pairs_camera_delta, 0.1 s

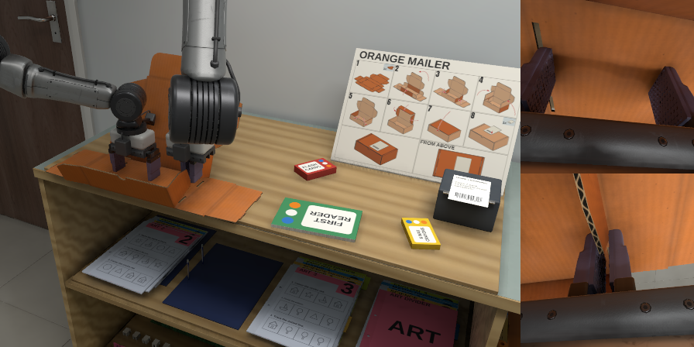R -154 1 1158, 0 86 51, 91 21 -35, 8. L -304 -11 1247, -2 88 47, 91 21 -36, 94. Base. Camera 1404, 2 -88 -47

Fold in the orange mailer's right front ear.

R: position x=+0 y=+0 z=+0 rotation rx=+0.0 ry=-0.1 rz=+0.0 grip=-8 | L: position x=-1 y=+6 z=+2 rotation rx=+0.0 ry=+0.2 rz=+0.1 | base forward=+0 left=+0 turn_left=+0.0
